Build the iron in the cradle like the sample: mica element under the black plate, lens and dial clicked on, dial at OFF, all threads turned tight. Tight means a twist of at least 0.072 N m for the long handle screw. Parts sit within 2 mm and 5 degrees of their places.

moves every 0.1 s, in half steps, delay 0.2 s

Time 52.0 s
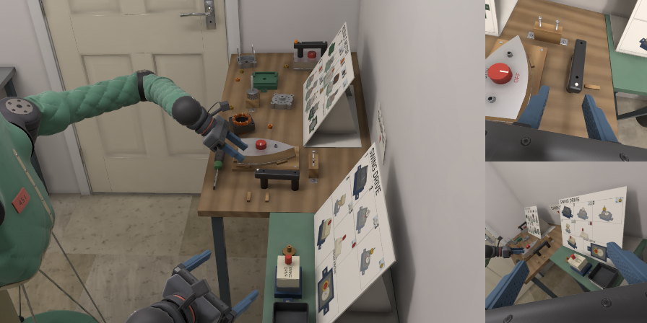C537 R487709440559522578573527437110e371789382 L492760607573567489485500401047e398761722

L568528467
L551542478
L534536488
L520524493
L509512498
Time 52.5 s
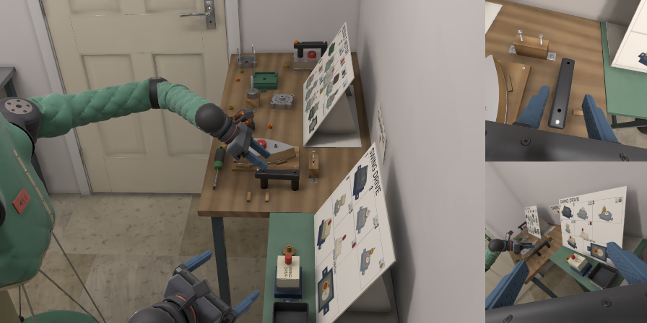C537 R487710440559522578573527437110e371789382 L509765599573567489485500401047e410763711

hold
hold
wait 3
L497496503
hold
hold
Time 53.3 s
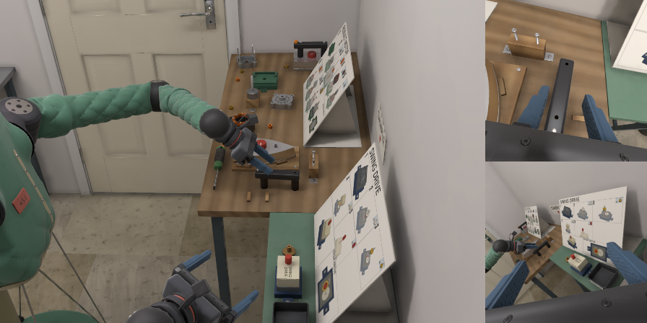C537 R487710440559522578573527437110e371789382 L511767598573567489485500401047e411765709

hold
L505508505
L513520507
L519528505
L524528502
L521520499
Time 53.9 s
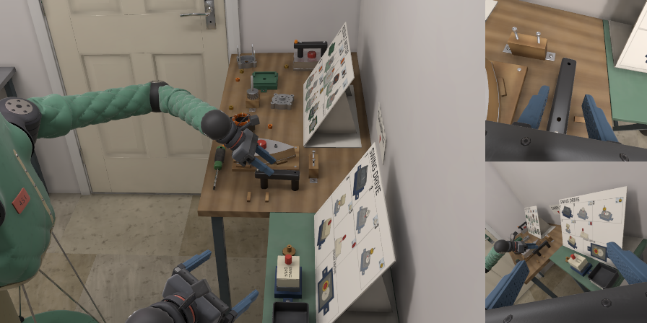C537 R487710440559522578573527437110e371789382 L513770599573567489485500401047e411766710

L515514498500502500500
L511510499
L510508500
hold
hold
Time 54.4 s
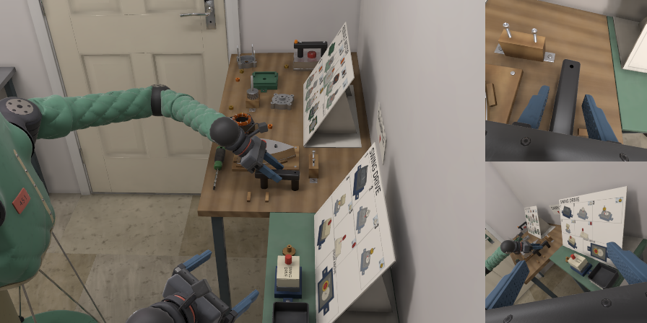C537 R487710440559522578573527437110e371789382 L518776598573567488484500401047e412769708

hold
hold
L498498501500500500460
L498498501500500500460
L498498501500500500460
L500496502500500498463
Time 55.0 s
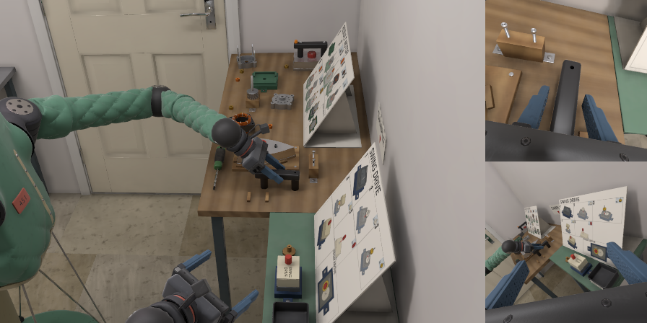C537 R487710440559522578573527437110e371789382 L519776598573567488484500401047e412769707

hold
hold
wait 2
L497482503
L496464509
L491442520500498500500e504470507
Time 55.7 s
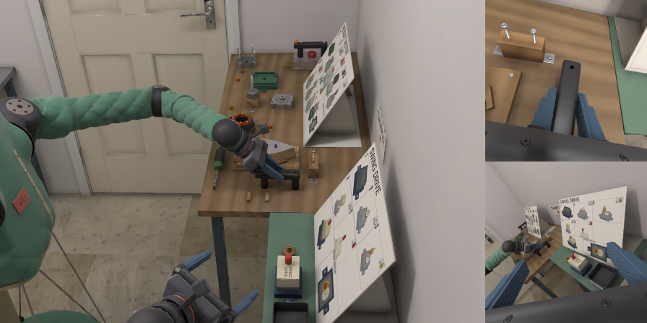C537 R487710440559522578573527437110e371789382 L519776598574567489484501401028e412769707

L486424534498496501500
L481410553498496501500
L476416572500494500500
L471438592500494500500
L466466605500494500500
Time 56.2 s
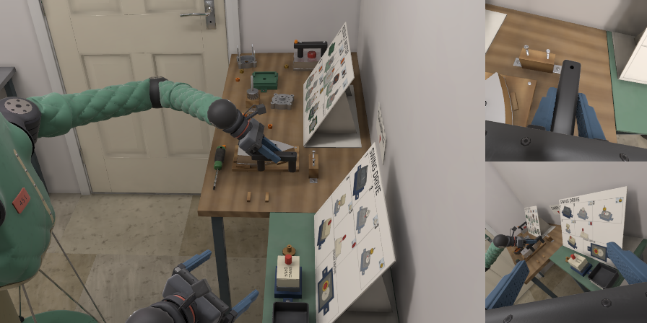C537 R487710440559522578573527437110e371789382 L517761605573567490486500401028e410761712

L462488602500496500500e428480558
L465502590500496500500e429484553
L476514562
L487522534
L494520515
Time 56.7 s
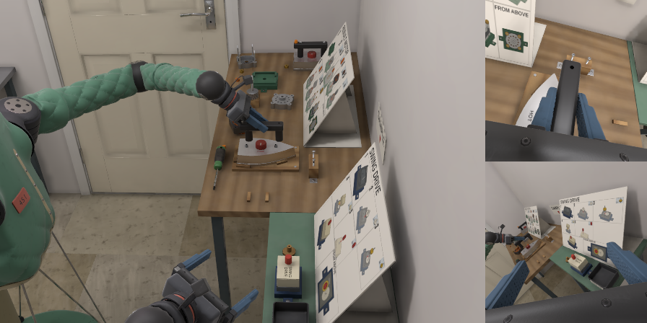C537 R487709440559522578573527437110e371789382 L508752631574567493491500400028e392754728

L497516505
L498508501
L498506501
L498506501
L498506501
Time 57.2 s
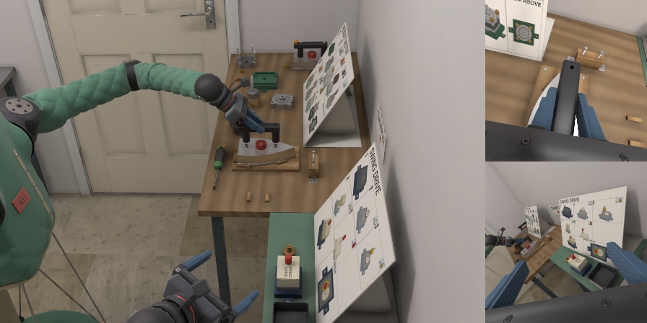C537 R487710440559522578573527437110e371789382 L507758635574567494491500400028e386755731

L498504501
hold
hold
hold
L497496503500498502500
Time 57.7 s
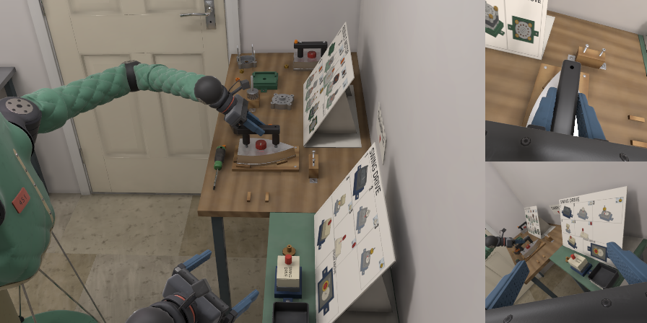C537 R487710440559522578573527437110e371789382 L506759635574567494491500400028e386756731

L497498503501498506500
L498500501501500506500
L498504500
L498508501
L498508501
L498508501
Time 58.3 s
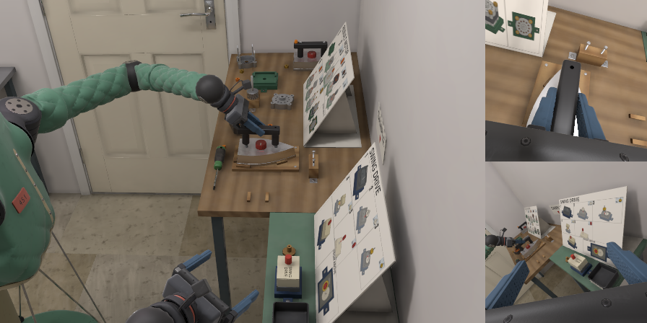C537 R487710440559522578573527437110e371789382 L506760635572570494492500400028e387755730

L498510501
L498514501
L500498502500500502500
hold
hold
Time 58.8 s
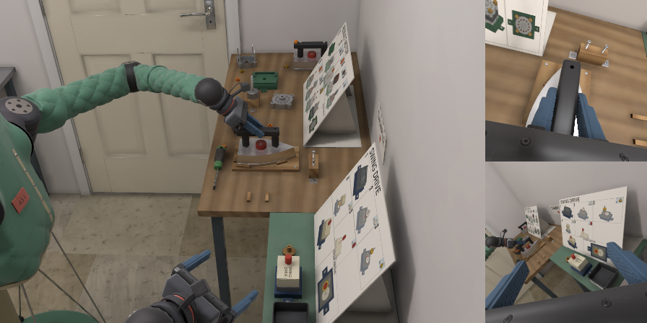C537 R487709440559522578573527437110e371789382 L506762635573568494492500400028e386756731

hold
hold
hold
hold
L498498501500502502500
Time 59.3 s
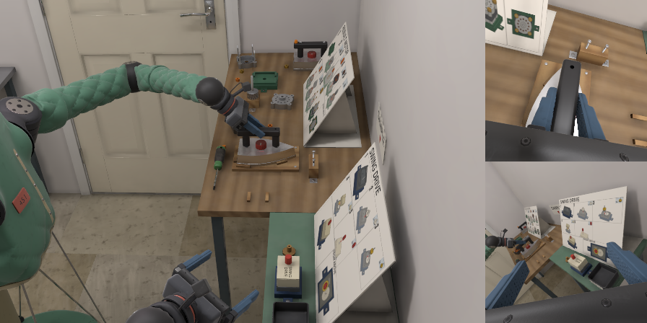C537 R487709440559522578573527437110e371789382 L506762635572569494492500400028e387756730

L498500501
L496504501
L496508501
L496508501
L496504501
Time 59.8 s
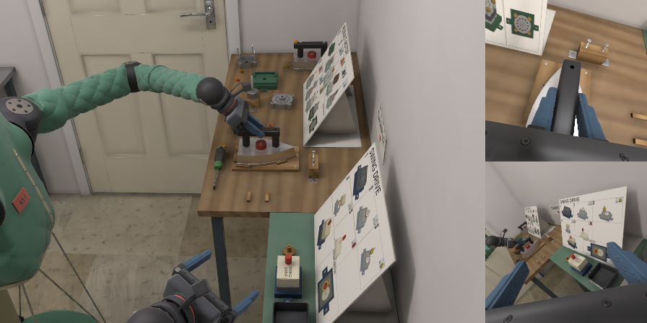C537 R487710440559522578573527437110e371789382 L506762635572569494491500400028e386756731

hold
hold
L498496501500500500500
hold
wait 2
L498498501500500500514
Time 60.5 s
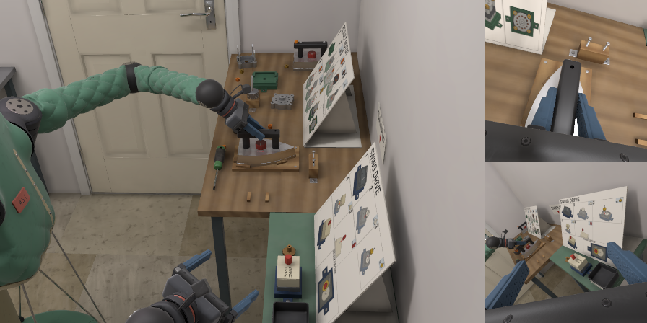C537 R487710440559522578573527437110e371789382 L506763635572569494491500400028e386757731

hold
hold
hold
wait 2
L485484502500500502500
L479470501500500502497
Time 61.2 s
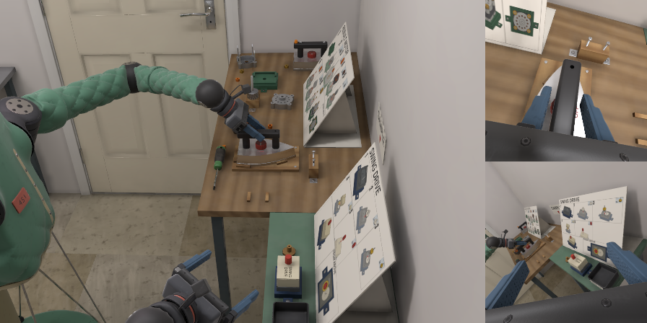C537 R487710440559522578573527437110e371789382 L506764635572569494491500400042e386757731

L508458492
L548456481501502502493
L579468474506506508500
L589484475513512514493
L576494477521522524500
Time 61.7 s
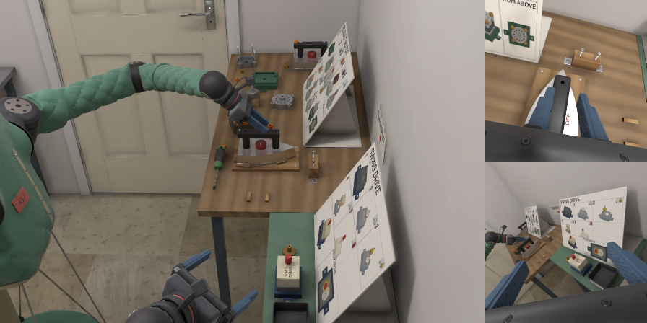C537 R487709440559522578573527437110e371789382 L511755633570571494490501400032e392755728

L556498483529534534500
L545500486530542538500
L540502487529544540500
L540502487527548542500
L538500487520550542500
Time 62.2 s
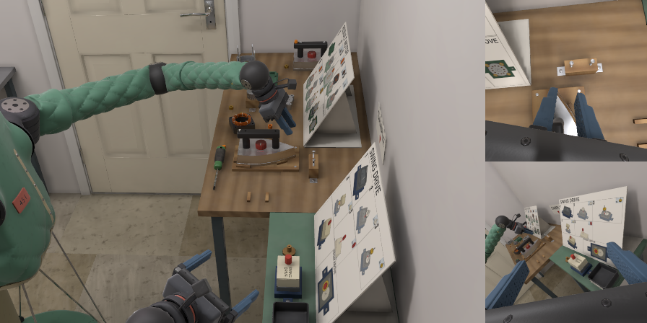C537 R487709440559522578573527437110e371789382 L530755627545589495460516410025e414748712

L538500489515546539500
L533500490512540534500
L531504493508532527500
L527510492505524520500e543472436
L519516497503516513500e527470457
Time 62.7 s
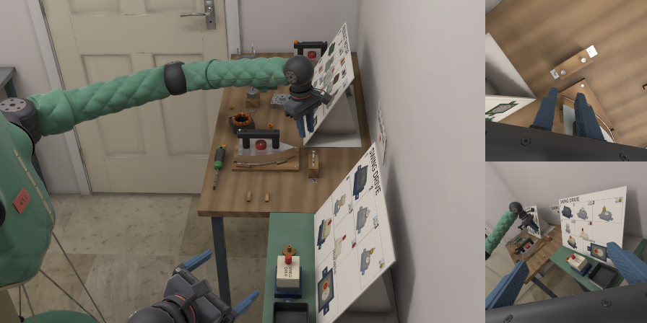C537 R487710440559522578573527437110e371789382 L540756623509600499422506438025e432738692

L511514499500510508500e520480468
L504508501
L500500500500502500500
hold
hold
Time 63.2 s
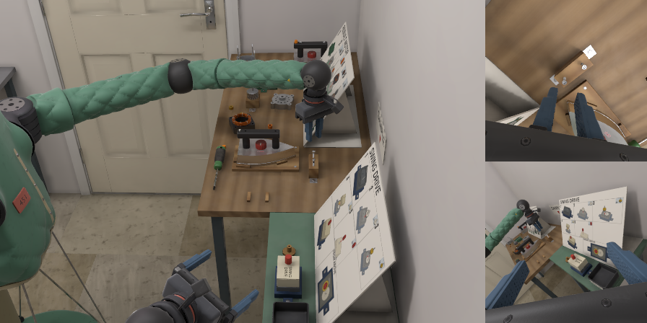C537 R487709440559522578573527437110e371789382 L545760622499600500415499447025e437732684

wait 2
L499512504500500498500
L499530506
L499542506
L499544504
L498536501
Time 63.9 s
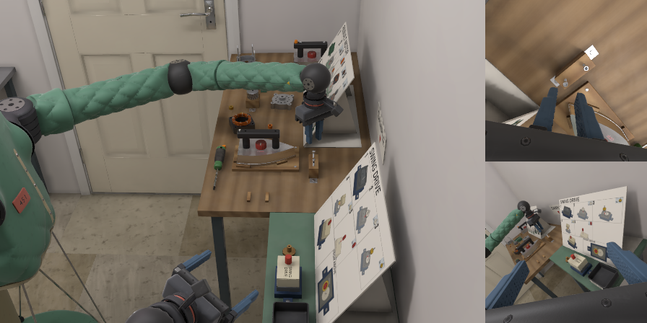C537 R487710440559522578573527437110e370789382 L545763623500600501415500447025e437734684

L498526501
L498520501
L498514501
hold
L497500503
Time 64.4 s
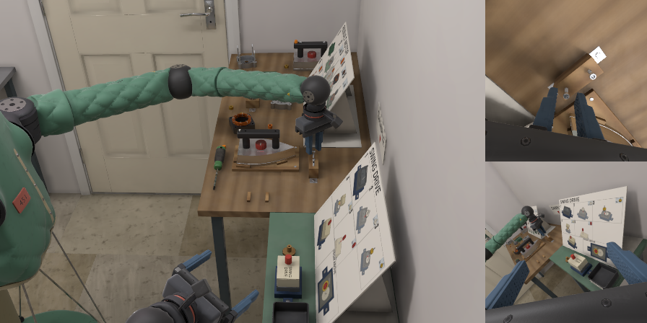C537 R487710440559522578573527437110e370789382 L545773623500600500415500447025e436738685

hold
hold
L498496501500500500475
hold
hold
hold
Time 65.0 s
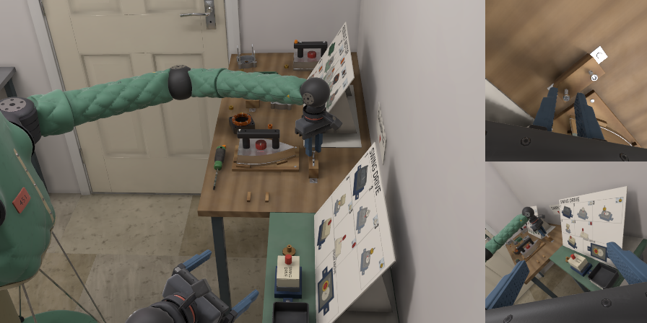C537 R487710440559522578573527437110e370789382 L545774623500600500415500447025e436739685

hold
hold
L498482501
L498468501
L498458501
L498456501
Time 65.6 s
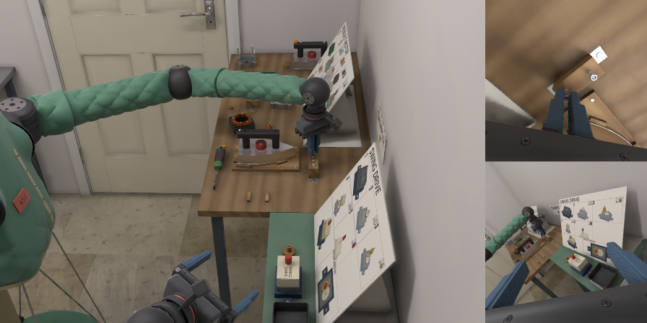C537 R487710440559522578573527437110e370789382 L545773623500600501415500447008e436738685

L496454501500498500500
L491450504500494500500
L480442507500488500500
L467438510500480500500e493468513
L455436514500468500500e484452523
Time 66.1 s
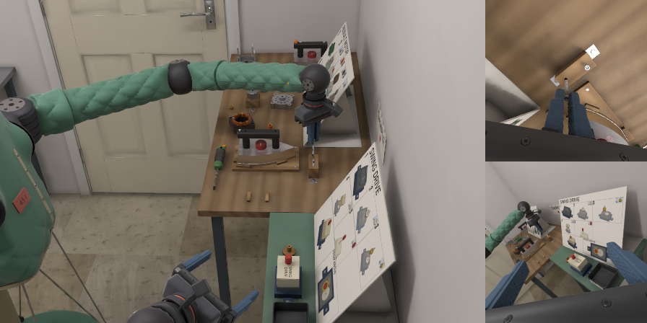C537 R487710440559522578573527437110e370789382 L544761623500600501416500446008e437733685

L445432515498458500500e478436532
L431436520498450500500e467446543
L421442522500446500500e462446546
L409464525500450502500e454466553
L403480525498456501500
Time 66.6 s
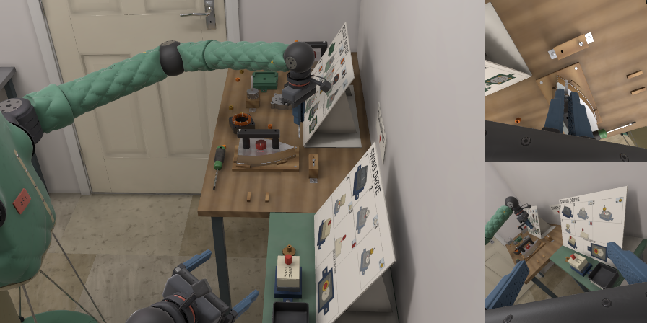C537 R487709440559522578573527437110e371789382 L532745626501600501438501422008e429719696

L398492528498468501500
L398498528500484502500
L405502528
L421504522
L447506516500500502500
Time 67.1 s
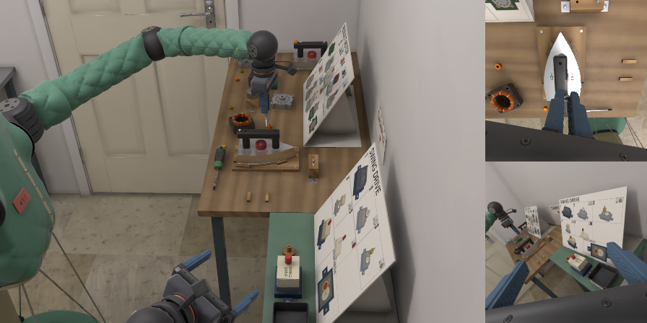C537 R487709440559522578573527437110e371789382 L506740633501600501468501405008e412715714

L467506510
L484506504
L491506504
L495508503
L495508503
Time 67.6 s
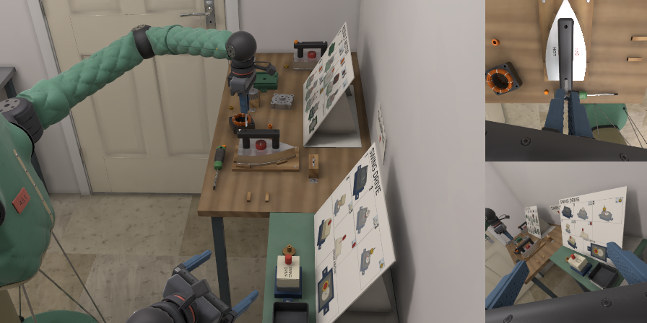C537 R487710440559522578573527437110e371789382 L493741636500600501469501405008e404717721

L498506501e508500494
L498504501
L498502501
hold
hold
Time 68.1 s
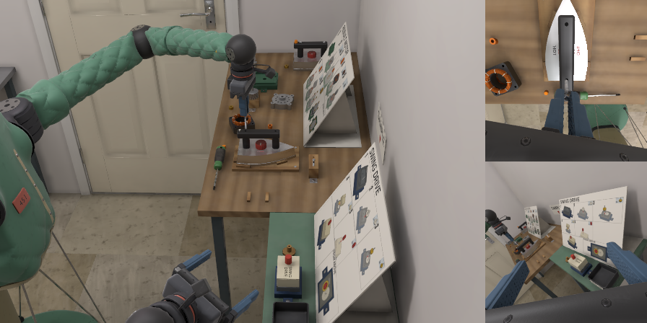C537 R487709440559522578573527437110e371789382 L492744637500600501469501405008e403718722

hold
L498500501
L498504501
L498508501
L498510501
L498510501
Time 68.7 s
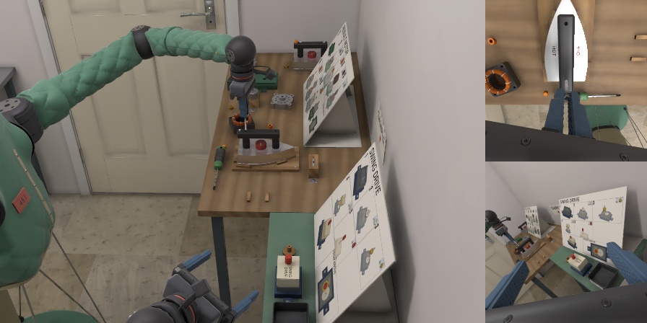C537 R487710440559522578573527437110e371789382 L492745637500600501469500405008e403718722

L498508501
L498508501
L497510503
L497510503
L498510501498500501500
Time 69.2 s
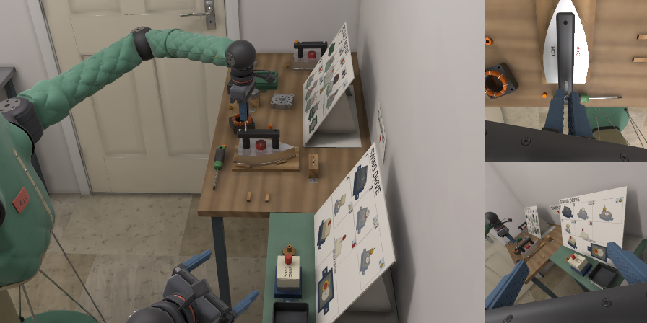C537 R487709440559522578573527437110e371789382 L492748636500600501469500405008e403719722

L498508501
L500508502500500500500
L500508502
L498510501
L498510501
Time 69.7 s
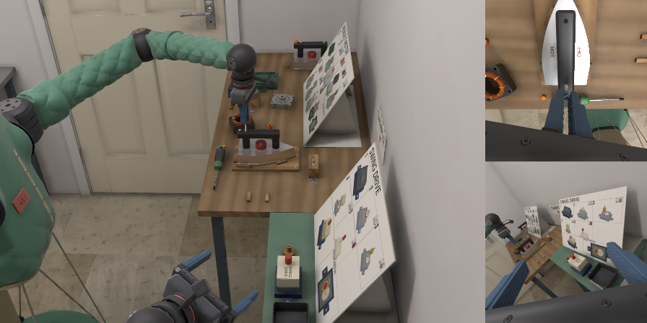C537 R487710440559522578573527437110e371789382 L492751637499600500469500405008e403721722

L498508501
L498508501
L498510501
L497510503
L497508503
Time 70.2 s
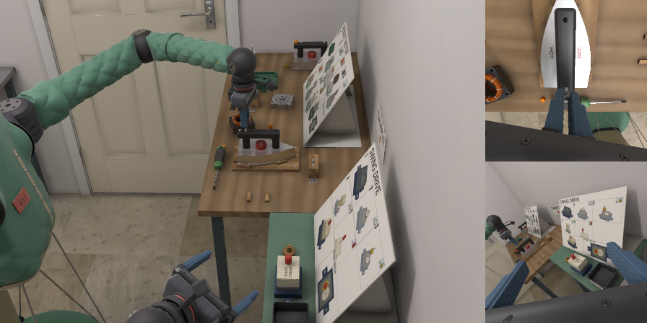C537 R487709440559522578573527437110e371789382 L492755636499600500469500405008e403722723

L498508501
L498508501
L498510501
L498510501
L498508501
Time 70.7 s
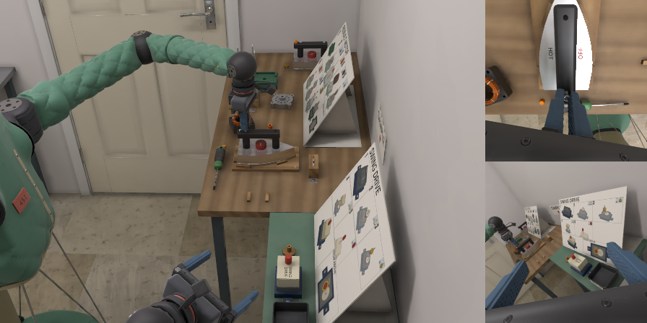C537 R487710440559522578573527437110e371789382 L492758637499600500469500405008e402724723

L498506501
hold
L498500501
hold
hold
L498498501
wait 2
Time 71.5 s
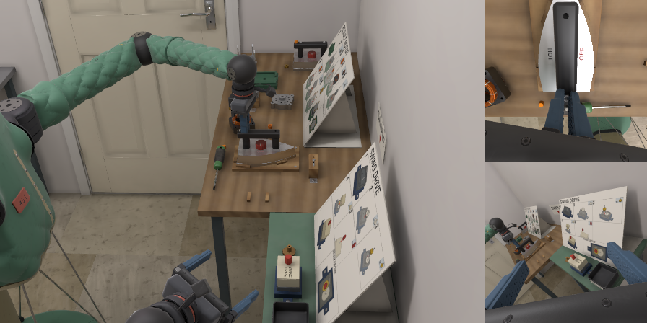C537 R487710440559522578573527437110e371789382 L492760636499600500469500405008e402725723

hold
L498498501500500500515
hold
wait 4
L500482502
L504466499
